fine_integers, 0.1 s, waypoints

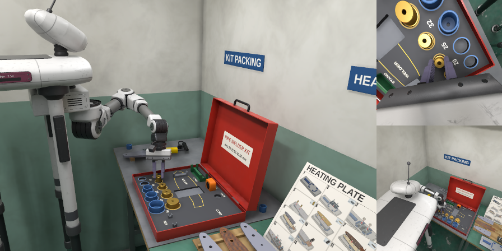R 499 -160 57, -13 -22 -97, -84 53 -1, 24. Base. Camera -6 -1250 676, 49 82 -30, 86 -51 1
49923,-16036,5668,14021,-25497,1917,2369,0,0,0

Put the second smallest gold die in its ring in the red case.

49923,-16036,4268,14028,-25506,1919,20,-19,-24,-2
